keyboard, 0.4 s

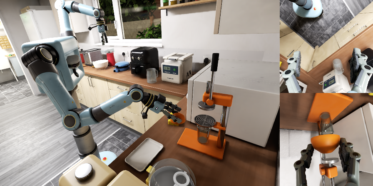R 141 420 591, 81 58 -4, 11 -7 99, 59. L -312 146 1318, 0 100 0, -8 0 100, 104. Camera 599, -4 43 90, 100 10 0

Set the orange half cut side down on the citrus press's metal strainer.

R> d12 r2 w3 x6
